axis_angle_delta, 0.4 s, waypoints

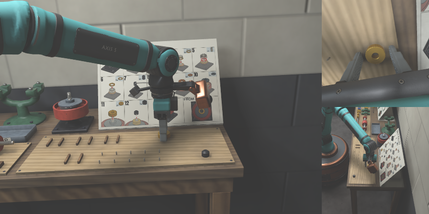R 807 -81 15, 0 1 -100, 78 63 0, 54. Camera 195 -633 418, 69 63 -36, 66 -75 -5

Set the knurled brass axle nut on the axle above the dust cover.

position: 0.0 0.0 0.2; rotation: -1.00 -0.03 -0.01 0.3; gripper: 0.0
